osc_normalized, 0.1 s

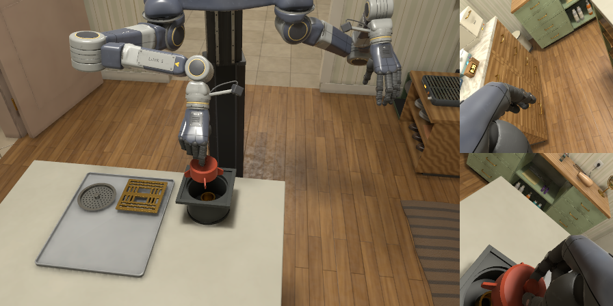R 506 -131 205, 0 0 -100, 97 -23 0, 6, tips 15 32 124, 16 61 125, 7 45 63, -10 42 56, -22 41 51. L 354 400 279, 0 0 -100, -100 0 0, 96, tips 15 12 123, 21 -106 124, 4 -106 125, -13 -107 122, -28 -104 102. Base. Camera 1313 -158 904, -76 9 -65, 13 99 -1

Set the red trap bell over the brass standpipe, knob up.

[-0.001, 0.007, -0.046, 0.000, 0.000, 0.000, 1.00, 0.000, 0.000, 0.000, 0.000, 0.000, 0.000, 0.000, 0.000, 0.000, 0.000, 0.000, 0.000, 0.000, 0.000, 0.000, 0.000, 0.000, 0.000, 0.000, 0.000, 0.000, -1.00, 0.000, 0.000, 0.000, 0.000, 0.000, 0.000, 0.000, 0.000, 0.000, 0.000, 0.000, 0.000, 0.000, 0.000, 0.000, 0.000, 0.000, 0.000]
